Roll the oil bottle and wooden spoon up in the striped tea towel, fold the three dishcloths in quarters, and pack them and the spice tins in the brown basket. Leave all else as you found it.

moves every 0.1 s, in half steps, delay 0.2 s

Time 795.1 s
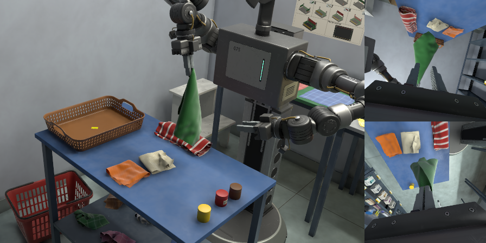C528 R516638601518597483568500573002e496578676 L561668565425531559438500422029e675631553

hold
hold
hold
hold
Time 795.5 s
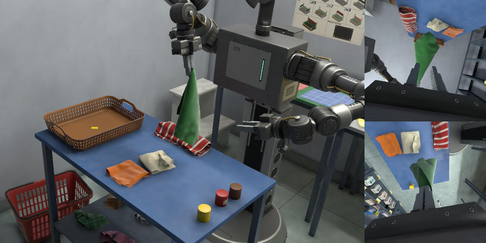C528 R516638601518597483568500573002e496578676 L561668565425531559438500422029e675631553

hold
hold
hold
R503500504499492502500e506490506 L489504499522496480500
R504500505498484504500e511482508 L480508499541492461500
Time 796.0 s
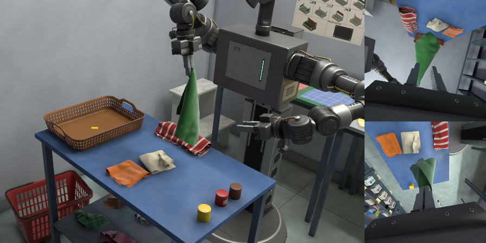C528 R516638601518597483568500573002e496578676 L561668565425531559438500422029e675631553

R504500505498480504500 L474512497549492451500
R503500504498480504500 L474512497550492450500
R503500504498480504500 L474512497547490450500
R504500505498480504500 L477512497545490449500
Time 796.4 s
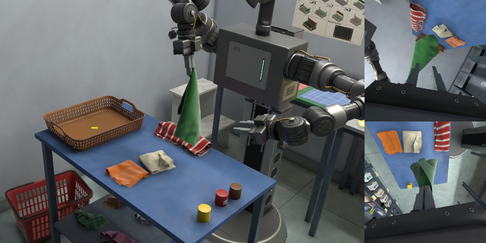C528 R517638601518597484561502579002e498576677 L558670564430533564445533423029e668631550

R505500507498480504500 L477510497544490448500
R503500506498478504500 L474510497545490447500
R503500504498478504500 L474512497543490446500
R503500504498478504500 L474512497541490445500
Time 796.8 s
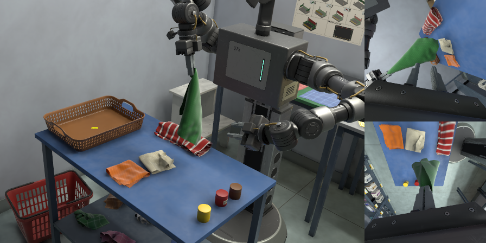C528 R518638602517597486548504588002e499575677 L553672563439534571471574439029e657632547

R504498505500480504500 L476510498539490444500
R506498506501480503500 L476510498537490443500
R506500506499478502500 L473510504535490444500
R504500505498478504500 L470512509529492445500
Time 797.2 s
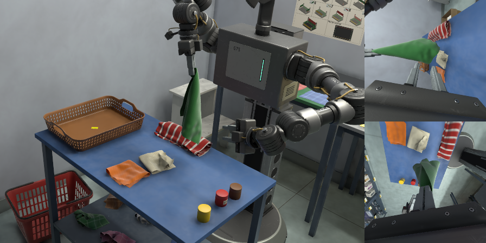C528 R518638603517598488533506594002e500574678 L547675563447534578510593466029e645634546

R502500505498480504500 L469512511525492445500
R503500506499480502500 L469510511523492444500
R504500505499480502500 L469512511523492444500
R504500505498478504500 L468512512523492444500
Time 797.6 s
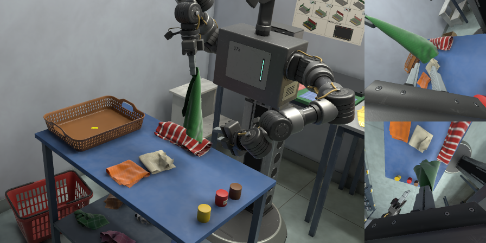C528 R519638604516598489518508598002e502573678 L541677564457536583550586489029e631634546

R504500505498478504500 L469512511521490443500
R504498505499480502500 L469510511520490442500
R504498505499480502500 L469510511518492441500e418490526
R504500505497478501500 L469512511517492443500e418496531
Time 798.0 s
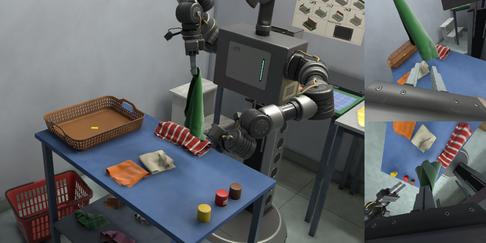C528 R520638605516598491502509600002e503571678 L535680566467537587581558507029e615633548

R504500505497478501500 L469512511516492441500
R502500505499482502500 L471510512513492446500
R503500504499488502500 L482506508508494468500
L494502503504498488500
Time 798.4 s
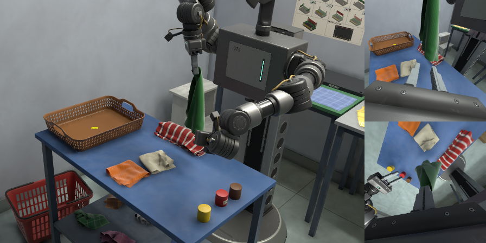C528 R521638606516598492486510599002e505571679 L528682568478537590597515518029e596632556

L503500499
hold
hold
hold
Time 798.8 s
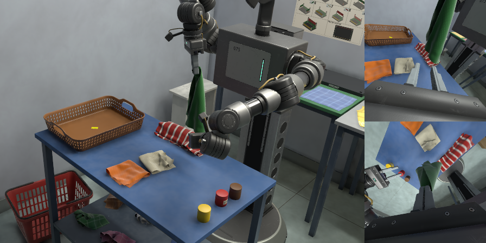C528 R521638606516598493481510598002e505570679 L526683569481537591598500520029e590633559

R497500501 L499500502
R499500502 L499500502
hold
hold
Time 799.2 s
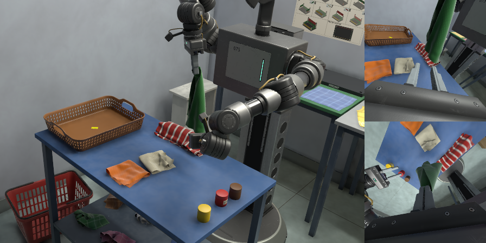C528 R521638606516598493481510598002e505570679 L526683569481537591598500520029e590633559

hold
hold
L500500500
hold
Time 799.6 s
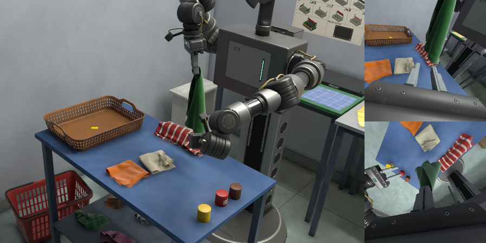C528 R521638606516598493481510598002e505570679 L526683569481537591598500520029e590633559

hold
hold
hold
hold
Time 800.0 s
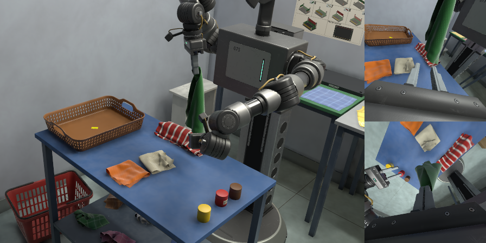C528 R521638606516598493481510598002e505570679 L526683569481537591598500520029e590633559

hold
hold
hold
hold
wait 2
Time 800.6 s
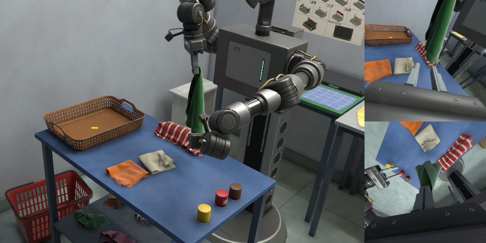C528 R521638606516598493481510598002e505570679 L526683569481537591598500520029e590633559

hold
hold
hold
hold
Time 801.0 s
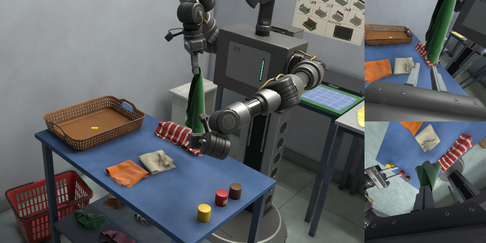C528 R521638606516598493481510598002e505570679 L526683569481537591598500520029e590633559

hold
hold
hold
hold
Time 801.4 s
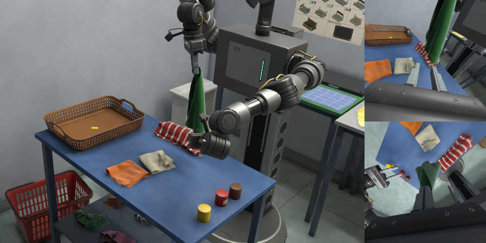C528 R521638606516598493481510598002e505570679 L526683569481537591598500520029e590633559

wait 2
L495496522500502500492
L489494542498506499500
L487494550498508499500
L487492550500506500500
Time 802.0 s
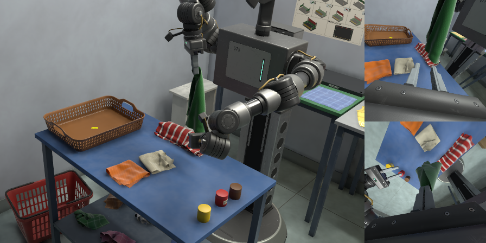C528 R521638606516598493481510598002e505570679 L525683571481537591598500520029e590633559

L488492548500506500500
L488494548500506500500
L487494550500506500500
L487492550500506500500
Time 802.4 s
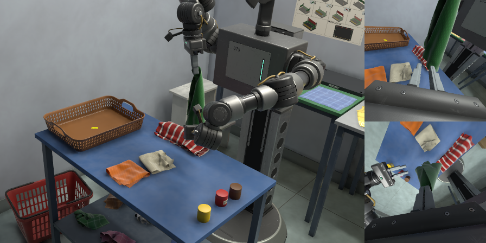C528 R521638606516598493481510598002e505570679 L522681582486538592599500515021e589632560

L487492550500508500500
L488494548500508500500
L492502541
L497508535
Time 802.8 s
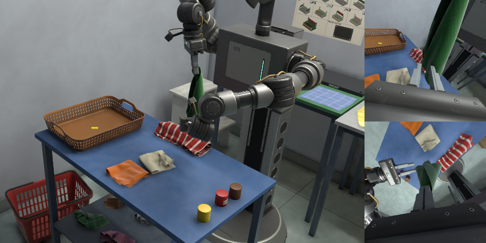C528 R521638606516598493481510598002e505570679 L520680592491538592600500510021e587632561

L499512531
L498512529
L498506517
L499502506
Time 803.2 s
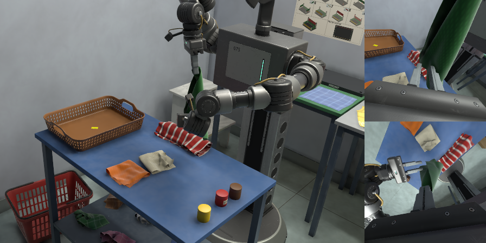C528 R521638606516598493481510598002e505570679 L518681600493538592600500508021e587636561

hold
hold
hold
hold
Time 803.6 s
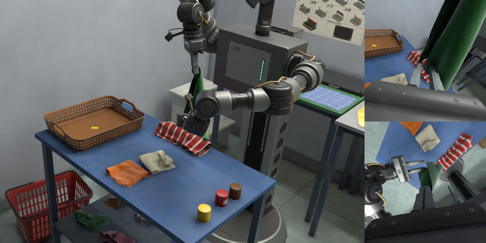C528 R521638606516598493481510598002e505570679 L518682603493538592600500508021e587638560

hold
hold
hold
hold
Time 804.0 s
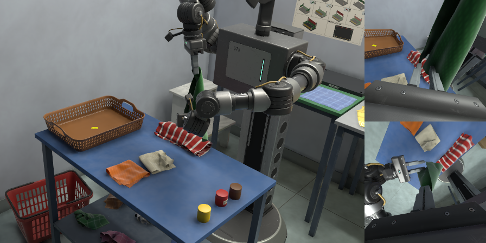C528 R521638606516598493481510598002e505570679 L518682603493538592600500508021e587638560

hold
hold
hold
L496498495500500500520
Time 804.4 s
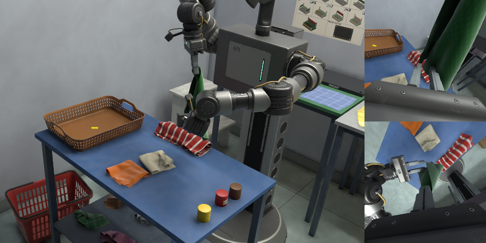C528 R521638606516598493481510598002e505570679 L518682603493538592600500508021e587638560

L490496490
L486496492
L485500499
hold
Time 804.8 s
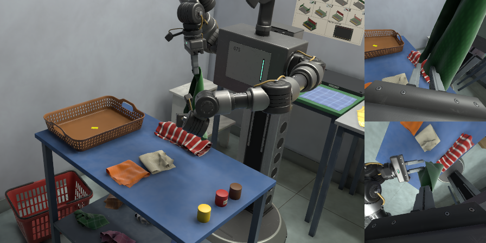C528 R521638606516598493481510598002e505570679 L517682601492538592600500508030e586636561

L497500501
L500500504
L499502506
L499502506
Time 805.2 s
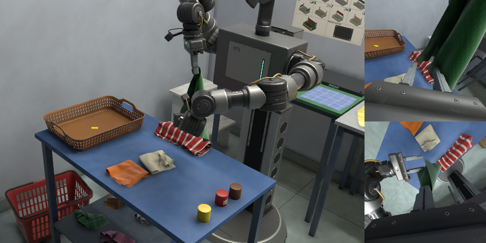C528 R521638606516598493481510598002e505570679 L515682601493538592600500508041e583636563

hold
hold
hold
R500500500
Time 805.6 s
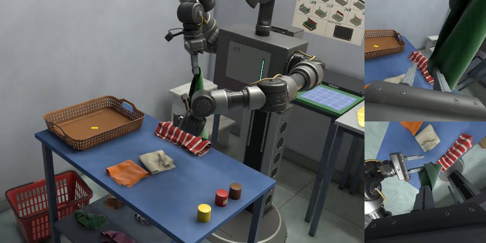C528 R521638606516598493481510598002e505570679 L515682602493538592600500508041e583636563

hold
hold
hold
hold
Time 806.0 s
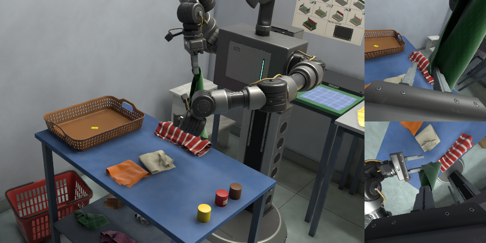C528 R521638606516598493481510598002e505570679 L515682602493538592600500508041e584636563

hold
hold
hold
hold
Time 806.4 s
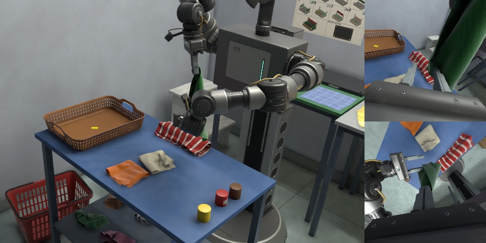C528 R521638606516598493481510598002e505570679 L515682602493538592600500508041e584636563

hold
hold
hold
hold
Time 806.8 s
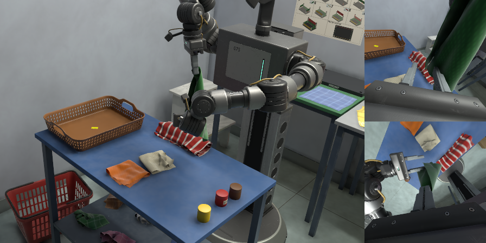C528 R521638606516598493481510598002e505570679 L515682602493538592600500508041e584636563

hold
hold
hold
hold
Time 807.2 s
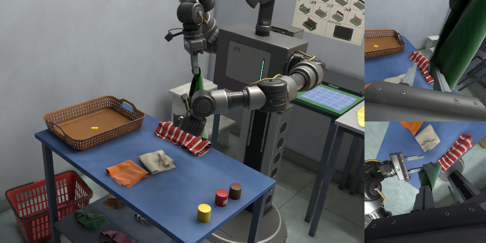C528 R521638606516598493481510598002e505570679 L515682602493538592600500508041e584636563

hold
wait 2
L501496503
L500492504
L500490504
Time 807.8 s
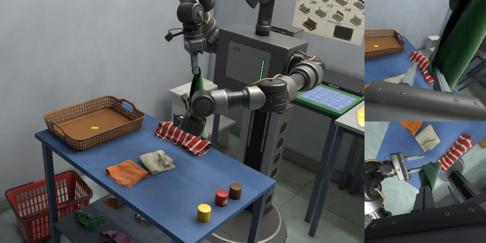C528 R521638606516598493481510598002e505570679 L515682602493538592600500508041e584636563

L500490504
hold
hold
L500498500
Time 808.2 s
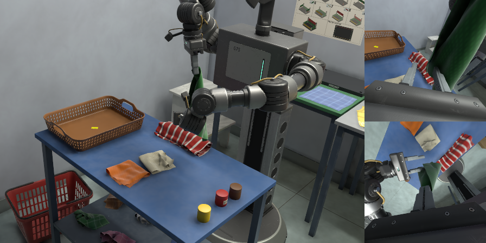C528 R521638606516598493481510598002e505570679 L515681603493538592600500508041e584636563

hold
hold
hold
L500500500500500500460
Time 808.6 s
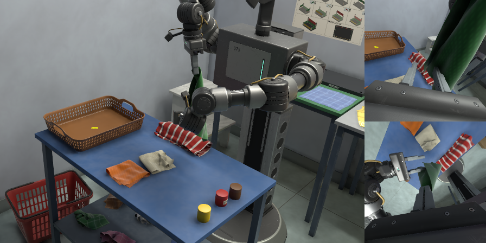C528 R521638606516598493481510598002e505570679 L515680603493538592600500508041e584636563

hold
hold
hold
hold
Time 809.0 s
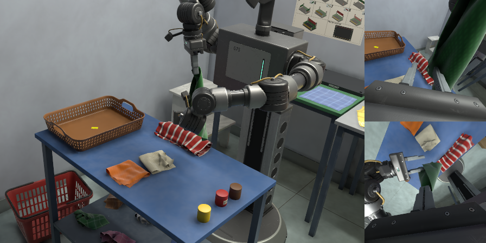C528 R521638606516598493481510598002e505570679 L515680603493538592600500508036e584636563

hold
hold
hold
hold
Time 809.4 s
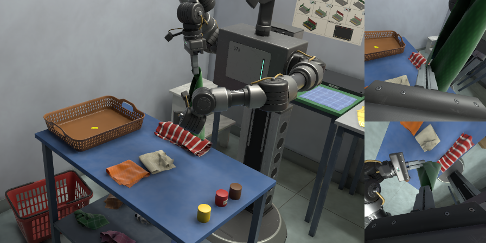C528 R521638606516598493481510598002e505570679 L515680603493538592600500508002e584636563

hold
hold
hold
hold
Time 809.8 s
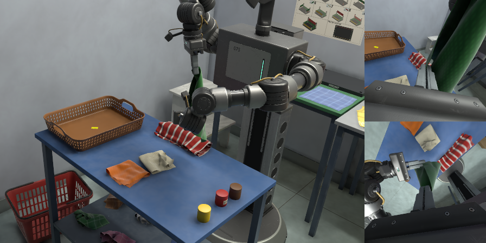C528 R521638606516598493481510598002e505570679 L515680603493538592600500508002e584636563

hold
hold
hold
hold
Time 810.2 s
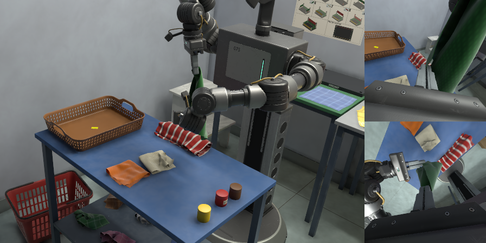C528 R521638606516598493481510598002e505570679 L515680603493538592600500508002e584636563

hold
hold
hold
hold
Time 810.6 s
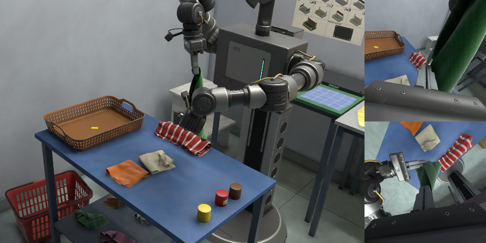C528 R521638606516598493481510598002e505570679 L515680603493538592600500508002e584636563

hold
hold
hold
hold
